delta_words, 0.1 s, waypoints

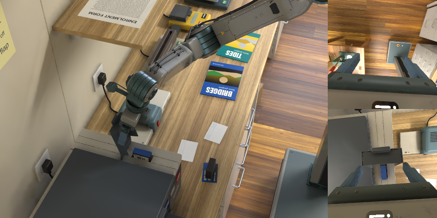R -133 1176 1001, -26 96 9, 33 0 94, 100. L 918 912 715, 0 100 0, -94 0 33, 110. Camera 1493, -1 74 68, 100 2 0

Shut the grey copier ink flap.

R left 40 up 9 away 16 tipaway 4 tipleft 11 L away 1 tipaway 0
